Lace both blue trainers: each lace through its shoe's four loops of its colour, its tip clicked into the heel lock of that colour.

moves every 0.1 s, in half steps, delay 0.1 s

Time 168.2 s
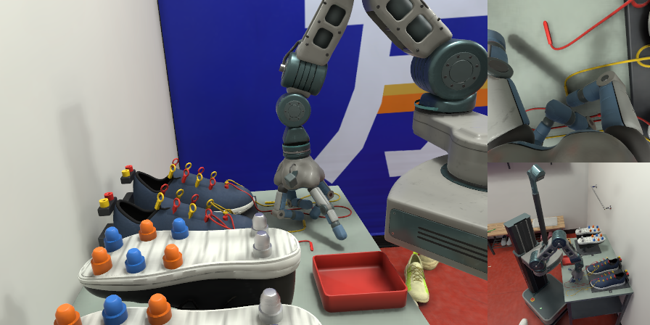C520 R527607439506599490453512587082t500376637i508500629m500477598r468500640e555478445

R503464492500542500500r494500504
R505472493500540500500r499500503
R503482494500530500500r501500503
R500492498500516500500r500500503
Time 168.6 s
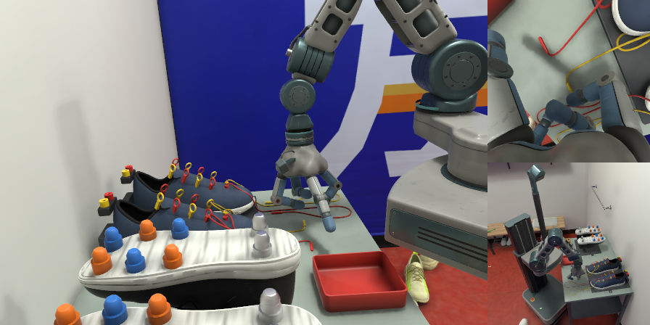C520 R527600437503599488477512596082t500376637i508500629m500477598r458500644e561473445

R500498498r498500503
Rr497500503
Rr497500503
Rt500515512i511500496m500510510r513500490
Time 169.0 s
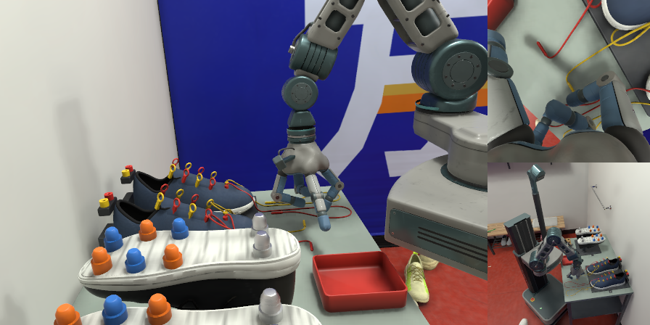C520 R527599437502599488484512598082t500376637i508500629m500477598r457500648e562472445

Rt500556529m500534524r523500475
Rt500598526m500539526r521500477
Rt500598509i505500498m500530515
Ri503500499m500515504
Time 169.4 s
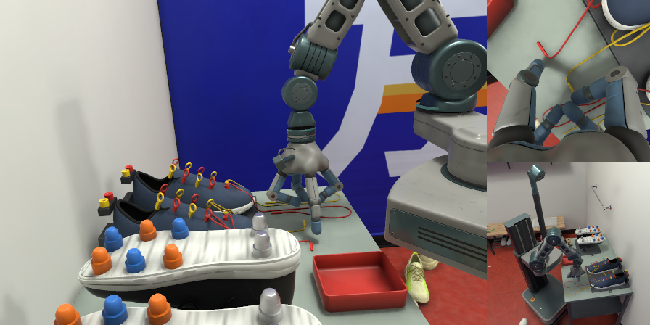C520 R527599437502599488484512598039t500449668i518500625m500507622r477500628e562473445

Rt500528493r501500498
Rt500511496m500506501
Rt500509496
hold
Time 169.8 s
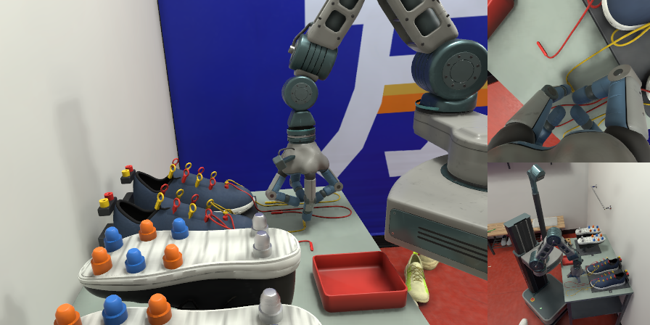C520 R527599437502599488484512598005t500494660i520500625m500518623r479500625e562473445

Rt500494500m500495502
Rt500492501m500495502
Rt500491500m500495502
Rt500473509m500495502
